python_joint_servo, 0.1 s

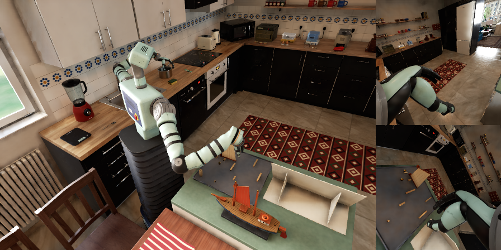R joints -27 58 45 108 115 -99 -18, 259 -559 312, 4 -19 -98, 83 55 -7, 26, tips 13 20 105, 20 58 106, 5 59 105. L joints -4 90 21 103 135 -73 42, 401 401 479, 0 -57 -82, -100 0 0, 62, tips 13 -2 105, 20 -77 106, 5 -77 106. Torso joints 453. Base. Camera -430 -1172 1164, 42 69 -58, 82 -56 -7
right.servo_j([-0.464, 1.007, 0.790, 1.881, 2.010, -1.735, -0.309])
right.gripper.move(0.026)
right.move_thumb(0.013, 0.020, 0.105)
right.move_index(0.020, 0.058, 0.106)
right.move_middle(0.005, 0.059, 0.105)
left.servo_j([-0.061, 1.568, 0.359, 1.792, 2.361, -1.276, 0.734])
left.gripper.move(0.062)
left.move_thumb(0.013, -0.002, 0.105)
left.move_index(0.020, -0.077, 0.106)
left.move_middle(0.005, -0.077, 0.106)
torso.move(0.453)
base.move(0.000, 0.000, 0.000)

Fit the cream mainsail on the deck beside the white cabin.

right.servo_j([-0.393, 1.004, 0.647, 1.980, 1.865, -1.663, -0.177])
right.gripper.move(0.025)
right.move_thumb(0.013, 0.021, 0.104)
left.gripper.move(0.063)
